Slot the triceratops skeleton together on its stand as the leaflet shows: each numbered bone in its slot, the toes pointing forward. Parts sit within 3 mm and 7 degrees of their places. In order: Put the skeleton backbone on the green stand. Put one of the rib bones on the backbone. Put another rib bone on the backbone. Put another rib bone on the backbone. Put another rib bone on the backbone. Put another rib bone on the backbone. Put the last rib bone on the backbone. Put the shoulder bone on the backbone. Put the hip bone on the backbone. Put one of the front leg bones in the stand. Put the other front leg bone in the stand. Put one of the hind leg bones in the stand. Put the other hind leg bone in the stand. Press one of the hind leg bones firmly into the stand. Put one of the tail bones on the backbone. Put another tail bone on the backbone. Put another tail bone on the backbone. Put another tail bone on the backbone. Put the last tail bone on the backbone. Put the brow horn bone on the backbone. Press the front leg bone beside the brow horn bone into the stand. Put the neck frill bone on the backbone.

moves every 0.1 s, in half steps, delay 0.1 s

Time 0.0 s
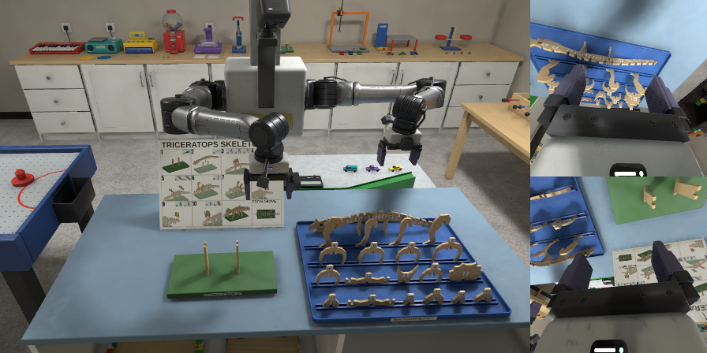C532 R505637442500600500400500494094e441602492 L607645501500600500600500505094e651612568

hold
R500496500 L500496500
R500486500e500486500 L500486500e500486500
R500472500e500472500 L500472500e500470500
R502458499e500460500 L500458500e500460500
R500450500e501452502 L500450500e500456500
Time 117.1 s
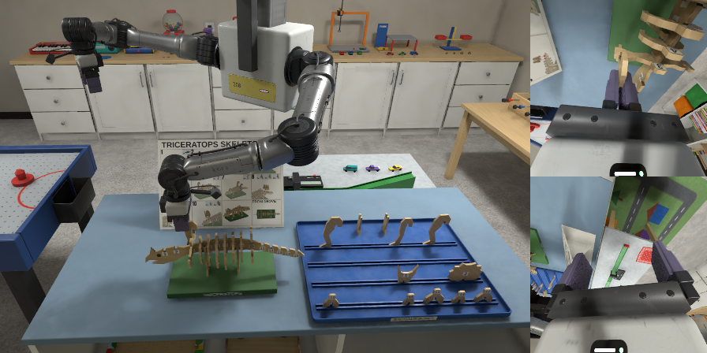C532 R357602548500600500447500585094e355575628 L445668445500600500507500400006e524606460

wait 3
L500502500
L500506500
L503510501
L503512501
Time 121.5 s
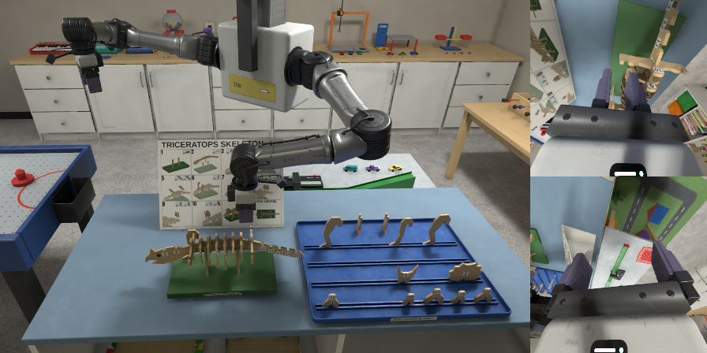C532 R357602548500600500447500585094e355575628 L492662451499600499507499400024e572601460

L608498515
L606498514
L606498514
L607500513
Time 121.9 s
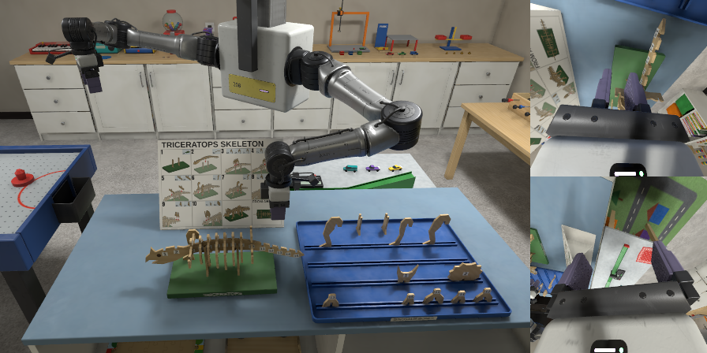C532 R357602548500600500447500585094e355575628 L514662454499600500506500400024e593598469

L607500513
L607498513
L608498515
L608498515
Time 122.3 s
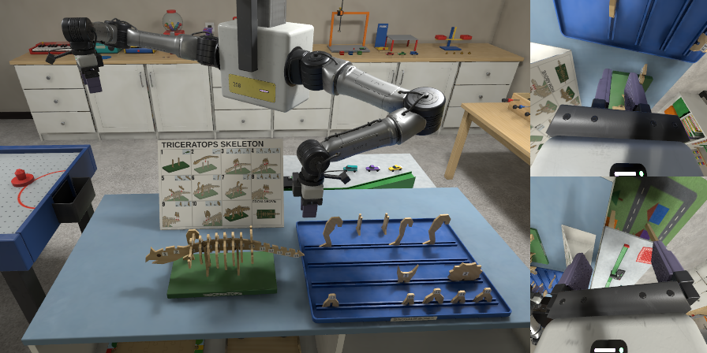C532 R357602548500600500447500585094e355575628 L536662457500600500506500400024e611593482

L607498513
L607498513
L607498513e551472581
L607500513500502500500e545476583
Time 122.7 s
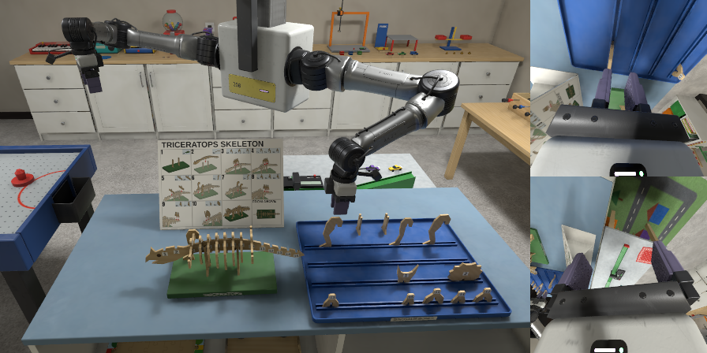C532 R357602548500600500447500585094e355575628 L559661459500600500506500400024e624586499

L606498514e535476579
L606498514e533472579
L608498515e525476574
L606500514e519476568
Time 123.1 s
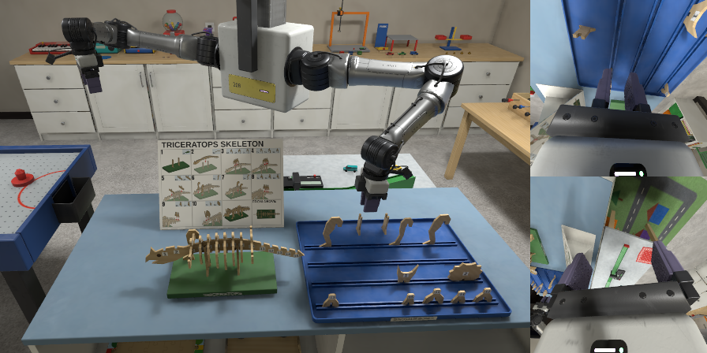C532 R357602548500600500447500585094e355575628 L581661462500600500505500400024e632580516

L600506513e514482557
L586510510e509488541
L558528506e504496518
L531544504
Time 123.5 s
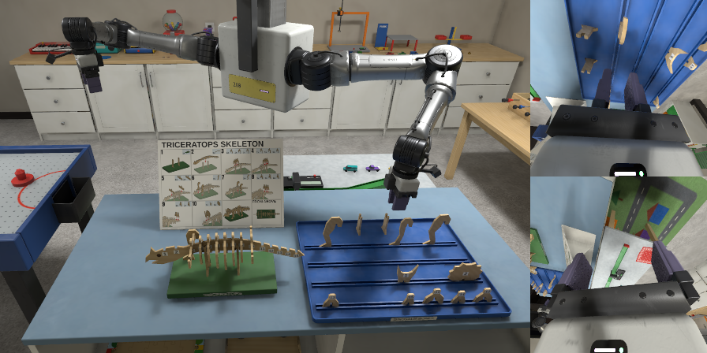C532 R357602548500600500447500585094e355575628 L601662465500600500505500400024e636576528

L510538501
L503526501
L500514500
hold
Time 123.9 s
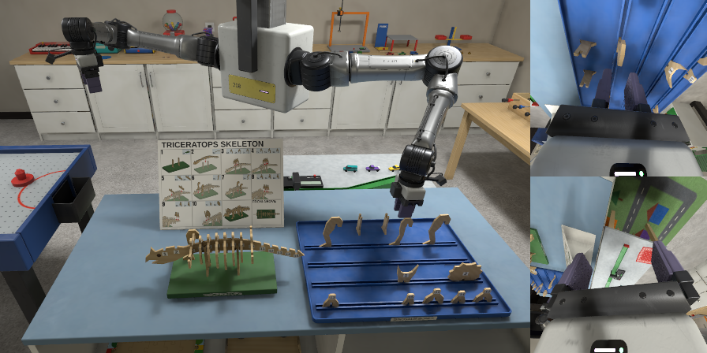C532 R357602548500600500447500585094e355575628 L606669465500600500505500400024e635577526

hold
hold
L500512500
L500528500
L500538500
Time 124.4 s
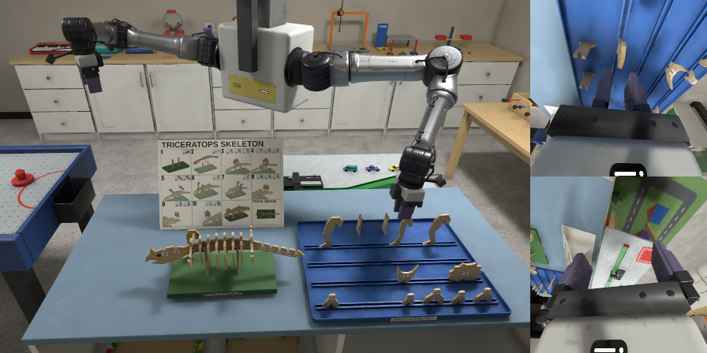C532 R357602548500600500447500585094e355575628 L606671465500600500505500400024e635578525

L500540500
L500532500
L500520500
L500510500
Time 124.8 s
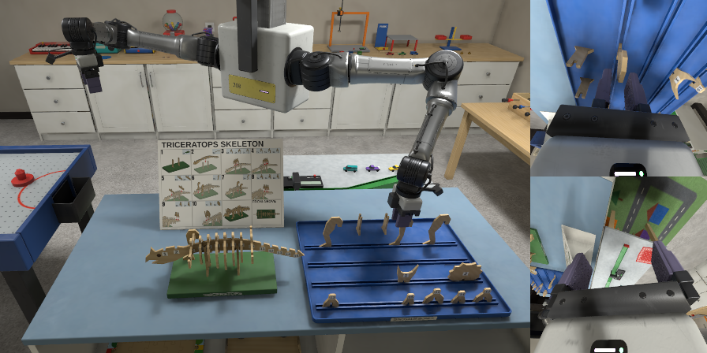C532 R357602548500600500447500585094e355575628 L606679465500600500505500400024e634579521

hold
hold
L500498500500500500476
hold
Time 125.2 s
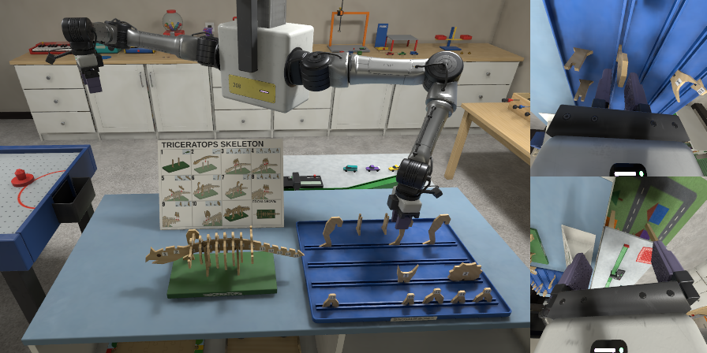C532 R357602548500600500447500585094e355575628 L606680465500600500505500400024e634580520

hold
hold
hold
hold
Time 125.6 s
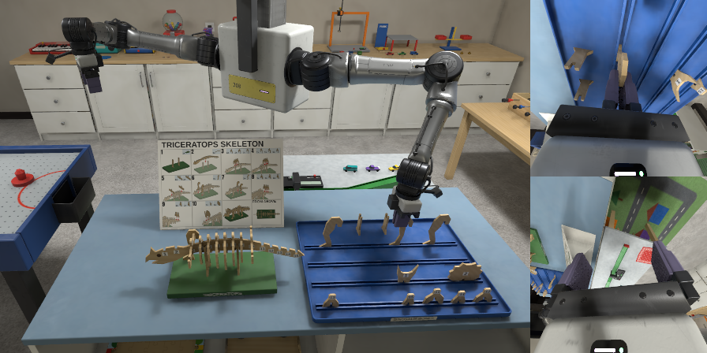C532 R357602548500600500447500585094e355575628 L606680465500600500505500400006e634580520

hold
hold
L500484500
L497464499e507492522
L492440498e510492534
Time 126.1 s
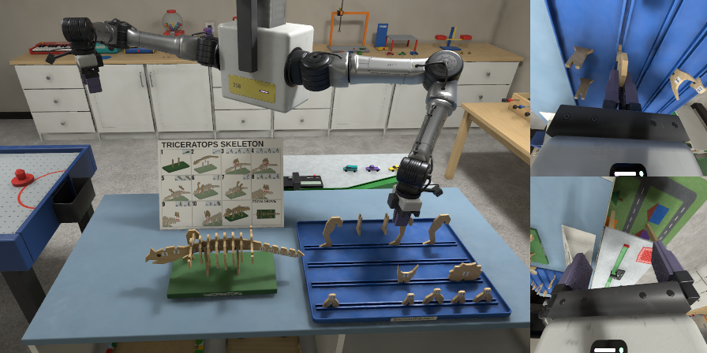C532 R357602548500600500447500585094e355575628 L606678465500600500505500400006e634579521

L480426494
L454426486
L431434480
L410452473
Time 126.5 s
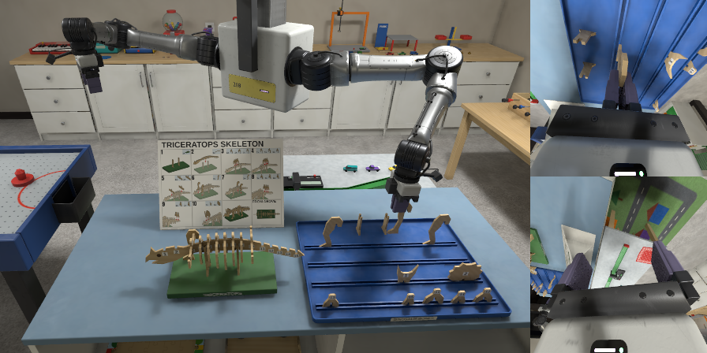C532 R357602549500600500447500585094e355575628 L599663464500600500505500400006e635577526

L402466471
L399476471
L399476471
L399476471
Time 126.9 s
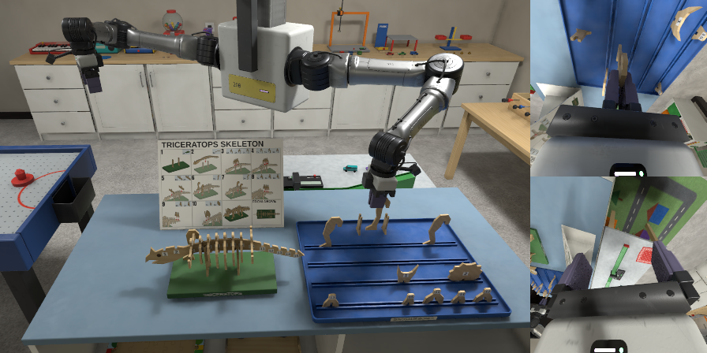C532 R357602548500600500447500585094e355575628 L579656458500600500505500400006e632580515

L399476471500500500500
L399476471
L399476471
L401476470
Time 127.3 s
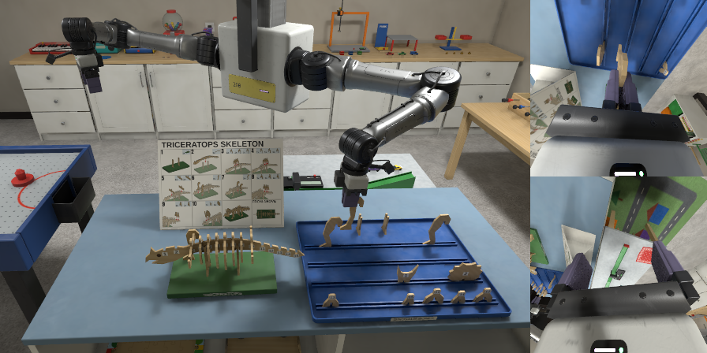C532 R357602548500600500447500585094e355575628 L558651452500600500505500400006e625585500

L402476471
L400476473
L399474471e427510425
L399474471
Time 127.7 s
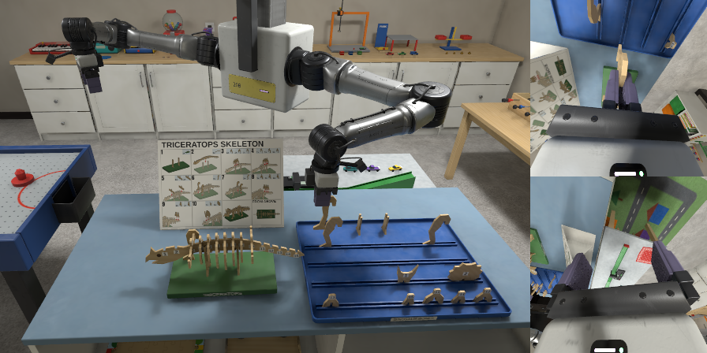C532 R357602548500600500447500585094e355575628 L538646446500600500505500400006e612590484

L401474470
L400478473500498500500
L400476473
L400474473
